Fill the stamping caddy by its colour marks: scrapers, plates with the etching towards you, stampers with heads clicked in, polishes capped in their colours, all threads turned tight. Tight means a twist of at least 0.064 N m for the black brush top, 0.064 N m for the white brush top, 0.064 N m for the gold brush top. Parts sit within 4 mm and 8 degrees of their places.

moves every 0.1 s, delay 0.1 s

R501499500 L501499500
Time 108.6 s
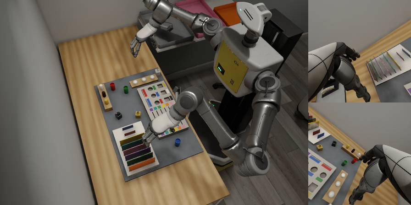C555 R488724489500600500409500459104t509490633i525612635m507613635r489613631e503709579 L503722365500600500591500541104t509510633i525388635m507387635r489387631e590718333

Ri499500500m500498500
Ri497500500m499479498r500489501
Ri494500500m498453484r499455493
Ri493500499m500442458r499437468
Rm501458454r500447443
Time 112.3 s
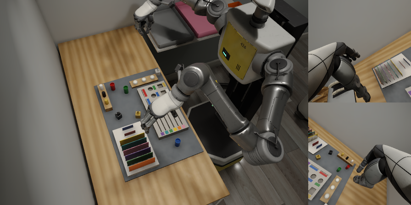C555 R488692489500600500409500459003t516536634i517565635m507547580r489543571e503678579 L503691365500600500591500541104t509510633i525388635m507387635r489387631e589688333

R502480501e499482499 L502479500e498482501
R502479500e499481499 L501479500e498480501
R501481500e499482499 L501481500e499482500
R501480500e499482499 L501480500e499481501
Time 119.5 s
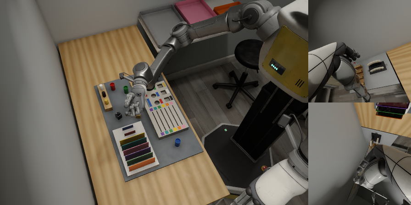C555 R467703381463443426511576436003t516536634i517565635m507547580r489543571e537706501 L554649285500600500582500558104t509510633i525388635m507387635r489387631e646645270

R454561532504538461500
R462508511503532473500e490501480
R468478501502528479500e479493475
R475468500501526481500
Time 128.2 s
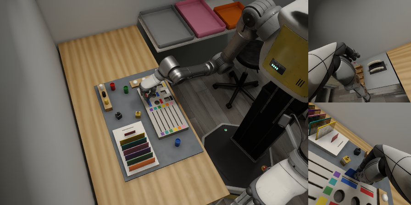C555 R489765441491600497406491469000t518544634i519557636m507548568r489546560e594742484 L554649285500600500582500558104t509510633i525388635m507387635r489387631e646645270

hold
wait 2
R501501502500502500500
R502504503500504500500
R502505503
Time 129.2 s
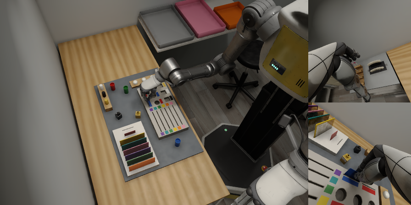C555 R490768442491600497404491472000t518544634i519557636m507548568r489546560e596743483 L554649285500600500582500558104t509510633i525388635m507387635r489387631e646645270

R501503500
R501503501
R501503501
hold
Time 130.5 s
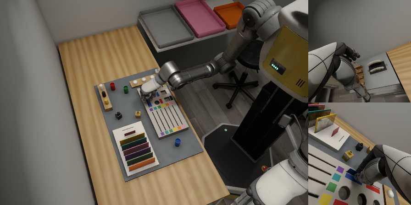C555 R490773442491600497404491472000t517542634i518558636m507548568r489546560e597742485 L554649285500600500582500558104t509510633i525388635m507387635r489387631e646645270

R500491500t499495500i499506500m500499505r500498505
R500486500i499505500m500499504r500497507
R500483499500498500500m500499508r500498507
R498486495500493500500t500499500r500500506
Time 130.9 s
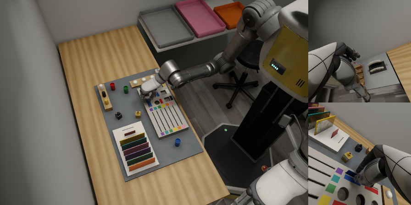C555 R490770442491600497404491472001t516538634i518564636m507547572r489544564e596742485 L554649285500600500582500558104t509510633i525388635m507387635r489387631e646645270

R495493489500488500500i499500500m500500505
R491498481500481500500r500500503
R487499473500473500500m500500502
R484499466499466500500
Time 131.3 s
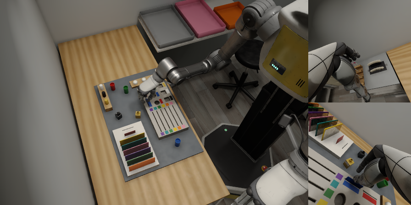C555 R487766437492600496411491456002t516537634i517564636m507547578r489543571e589740490 L554649285500600500582500558104t509510633i525388635m507387635r489387631e646645270

R482499461499461500500
R481499459499459500500e432469506
R480498459499458499500e430466492
R480498458499458499500e431465477
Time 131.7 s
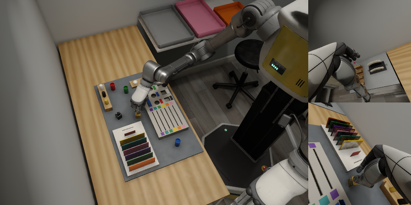C555 R480767421495600493447491416002t516537634i517564636m507547580r489543571e565730497 L554649285500600500582500558104t509510633i525388635m507387635r489387631e646645270

R481497459499459500500e436466462
R483497462499463500500
R485496467499468500500
R489497475499475500500
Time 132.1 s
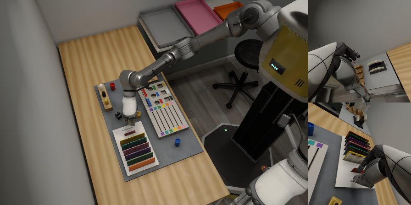C555 R471767404500600491502491400002t516537634i517564636m507547580r489543571e539716484 L554649285500600500582500558104t509510633i525388635m507387635r489387631e646645270

R493500482499482500500
R497508490500490500500
R500515496500496500500
R501516499
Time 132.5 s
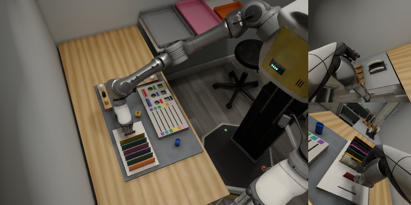C555 R467768396503600491530490405002t516537634i517564636m507547580r489543571e528708468 L554649285500600500582500558104t509510633i525388635m507387635r489387631e646645270

R501512500
R501506501501500501500
hold
hold
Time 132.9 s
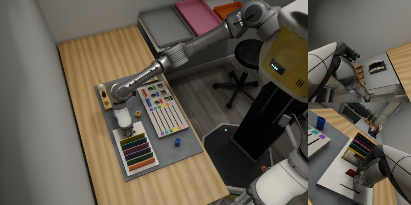C555 R467774395503600491531491405002t516537634i517564636m507547580r489543571e528708465 L554649285500600500582500558104t509510633i525388635m507387635r489387631e646645270

hold
R501500500t501503500i501495500
R501501500500500499500t501505500i501494500
Ri501493500
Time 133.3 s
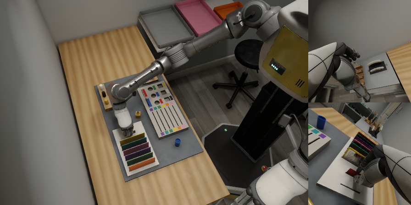C555 R467774395503600492531491405000t517538634i517562636m507547580r489543571e528708465 L554649285500600500582500558104t509510633i525388635m507387635r489387631e646645270

Rt501504500i501494499
Rt501504500
R502498500t500501500i500498499
R502494500t500504498i500495498r500500499
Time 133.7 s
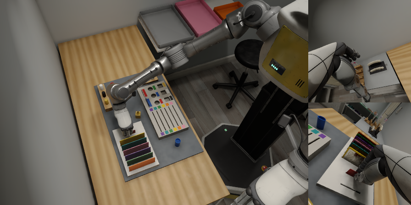C555 R467775395504600492531491405000t517542635i518557636m507547580r489543571e528708464 L554649285500600500582500558104t509510633i525388635m507387635r489387631e646645270

R502489500t501508497i502490497m500500497r500500497
R501479502500501500500t501511496i502487496
R502471505500503500500t501511496i502488496m500500496r500500497
R504468513500509500500t501511496m500500497r500500497
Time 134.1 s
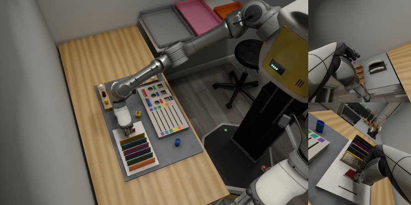C555 R467768395503600492530491405000t517543634i518555636m507547577r489543569e528708467 L554649285500600500582500558104t509510633i525388635m507387635r489387631e646645270

R506470524499516500500t501511496m500500497r500500497
R509479537499525500500t501512496i501492497m500500497r500500497
R512488547500532500500
R514495555500538500500t501513496m500500497r500501497
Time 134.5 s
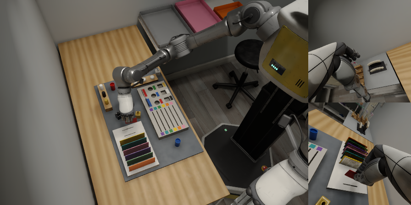C555 R470758407501600491503491400000t517541634i518553635m507547573r489543565e534711485 L554649285500600500582500558104t509510633i525388635m507387635r489387631e646645270

R515498559499541500500e556524549
R515500559499542500500t501513496m500500497r500501497e561526536
R515500559500542500500e561526523
R515500558501542500500t501513496m500501498r500501498e559526511
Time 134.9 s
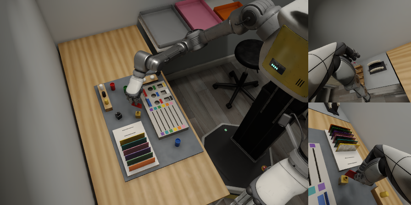C555 R476757431496600491447491416000t517541634i518553635m507547570r489544562e558721506 L554649286500600500582500558104t509510633i525388635m507387635r489387631e646645270

R514501556501540500500e555526500
R512501549501535501500
R510501540501528501500m500501499r500502500
R507501527501519500500
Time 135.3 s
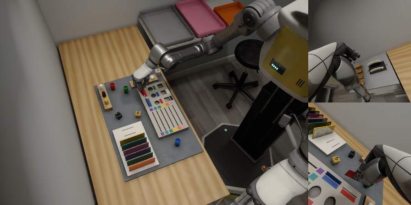C555 R481757453492600495411490455000t517541635i518553635m507548569r489545560e581731508 L554649285500600500582500558104t509510633i525388635m507387635r489387631e646645270

R504503516501511500500
R502509507501505500500
R501515502
R501516500
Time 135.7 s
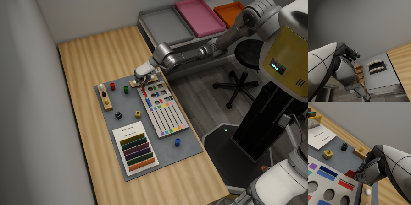C555 R483760459491600496406490469000t517541635i518553635m507549568r489547560e588734505 L554649285500600500582500558104t509510633i525388635m507387635r489387631e646645270

R502513501
R502507501
hold
hold
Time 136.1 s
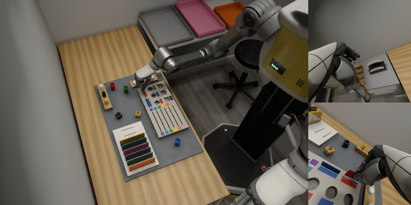C555 R483764459491600497406491469000t517541635i518553635m507549568r489547560e589735504 L554649285500600500582500558104t509510633i525388635m507387635r489387631e646645270

hold
R499501500501503496500
R498503500501505494500t502514495i501493498
R498504500500504496500
R500505500500501498500
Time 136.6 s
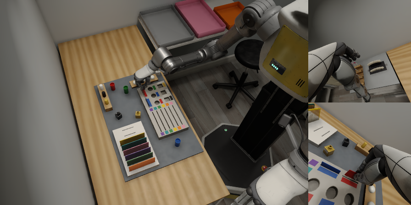C555 R482765459496600498404495472000t517541635i518553635m507549568r489547560e587735502 L554649285500600500582500558104t509510633i525388635m507387635r489387631e646645270

R501504500
R501503500
R501503500
R501504500
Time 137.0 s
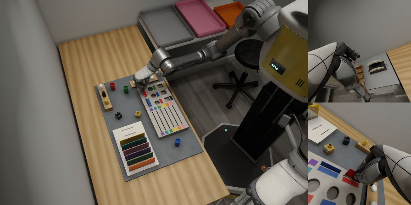C555 R482767459497600498404497473000t517543634i518555636m507549568r489547560e586735502 L554649285500600500582500558104t509510633i525388635m507387635r489387631e646645270

R501504501
R501503501
hold
hold
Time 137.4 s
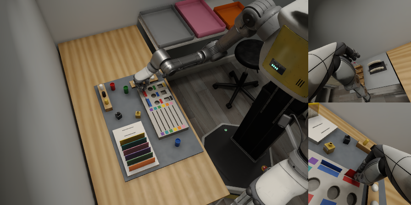C555 R482769459497600498404497473000t517543634i518555636m507549568r489547560e587735501 L554649285500600500582500558104t509510633i525388635m507387635r489387631e646645270

hold
R501503500t501506498i501495498
R501507500t500499500i500501500
R501507500
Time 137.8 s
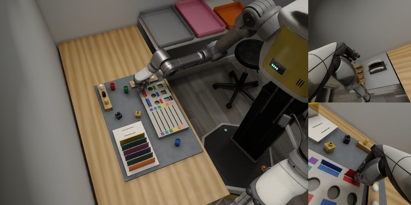C555 R482770459497600498404497473000t517543634i518555636m507549568r489547560e587736501 L554649285500600500582500558104t509510633i525388635m507387635r489387631e646645270

R501505500t500499500
Ri500501500
R501500501t500499500
R501496501t499496500i499505500m500500501
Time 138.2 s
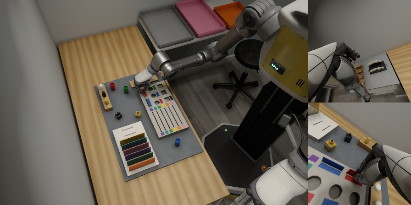C555 R482773459497600498404497473000t517541634i518557636m507549568r489547560e588736500 L554649285500600500582500558104t509510633i525388635m507387635r489387631e646645270

R501491500t499493500i499508500m500501504r500498505
R501479499t499495500i499507500m500498507
R501469497500498500500t500499500m500499505r500499506
R500469487500493500500m500497505r500499506
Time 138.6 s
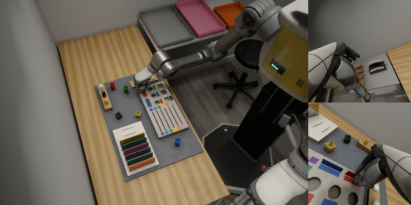C555 R482769459497600498404497473004t516535634i517563635m507549572r489545564e587735501 L554649285500600500582500558104t509510633i525388635m507387635r489387631e646645270

R500475474500487501500t500502500m500499504
R500486457500479501500m500499504r500499504
R500495446500473501500r500499502
R500498438499469501500m500501502
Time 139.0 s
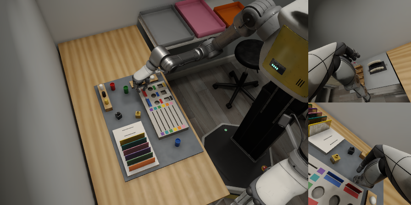C555 R482759448497600498411496455003t516537634i517565636m507546578r489544570e579732503 L554649285500600500582500558104t509510633i525388635m507387635r489387631e646645270

R499498435498467501500
R499499434498467500500
R500499434498467500500e454486472
R500498433498467501500e455485464
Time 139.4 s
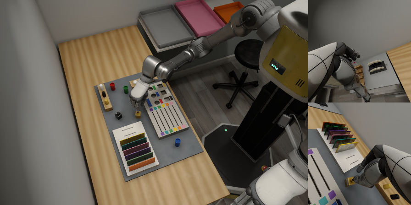C555 R481759421497600496440495420003t516537634i517565636m507547580r489543571e562727498 L554649285500600500582500558104t509510633i525388635m507387635r489387631e646645270

R500498433498467501500e455483458
R499498433498467500500e455480450
R499498433497467500500
R500498436497468500500
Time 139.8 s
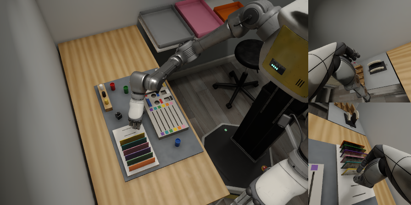C555 R480759392500600494485494401003t516537634i517565636m507547580r489543571e543720482 L554649285500600500582500558104t509510633i525388635m507387635r489387631e646645270

R500498443498472500500
R501499457499479500500
R501502472499486500500
R501510487499493501500
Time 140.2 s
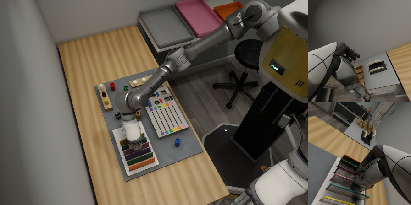C555 R479759369503600492525492403003t516537634i517565636m507547580r489543571e530710459 L554649285500600500582500558104t509510633i525388635m507387635r489387631e646645270

R501517496
R500518501499500500500
R501513501
R501506500
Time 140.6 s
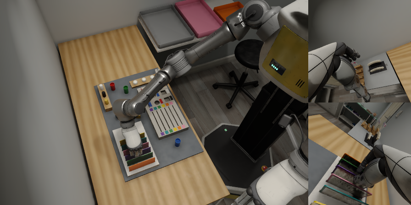C555 R479765365503600491531491405003t516537634i517565636m507547580r489543571e529709452 L555649285500600500582500558104t509510633i525388635m507387635r489387631e646645270

hold
R501499501
hold
hold
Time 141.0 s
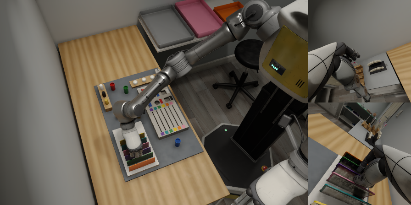C555 R479767365503600491531490405003t516537634i517565636m507547580r489543571e530710451 L554649285500600500582500558104t509510633i525388635m507387635r489387631e646645270

hold
hold
R500498501
hold
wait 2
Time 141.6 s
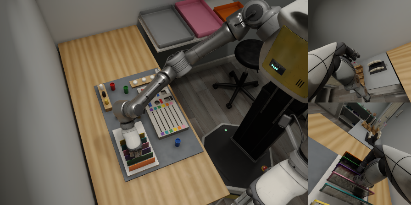C555 R479767365503600491531490405003t516537634i517565636m507547580r489543571e530710452 L554649285500600500582500558104t509510633i525388635m507387635r489387631e646645270

R501500501t500503500i500496500
R501502501t501505500i501495500
Ri501494500
Rt501504500i501494500
Rt501504500i501495500
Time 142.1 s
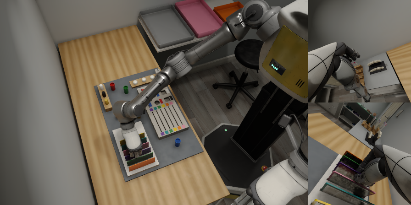C555 R479768365503600491531490405000t517541634i518560636m507547580r489543571e530710451 L554649285500600500582500558104t509510633i525388635m507387635r489387631e646645270

R501497501t500502500i500496499
R501491501t500503499i500495498r500500499
R501482502t501508497i501491497m500500497r500500497
R502468503500502500500t501512495i502488495
